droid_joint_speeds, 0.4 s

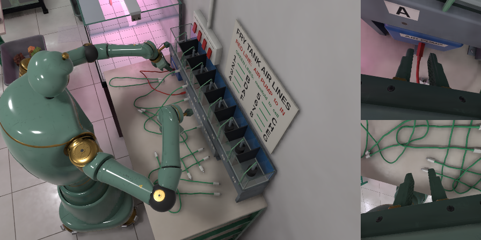R joints 104 72 -83 125 133 -103 80, 410 -273 225, 12 21 -97, 12 -97 -20, 26. L joints 72 20 -63 65 69 -76 47, 698 136 69, 52 -15 -84, -27 -96 0, 26. Torso joints 318. Base. Camera 46 -800 1351, 33 41 -85, 80 -60 2

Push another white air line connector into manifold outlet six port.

[-0.44, -0.08, -0.08, -0.24, -1.45, 0.56, 0.17, 0.76, -0.24, 0.60, 0.07, 1.47, -0.40, -0.19, 0.80, 0.76, 0.000, 0.000, 0.000, 0.000]
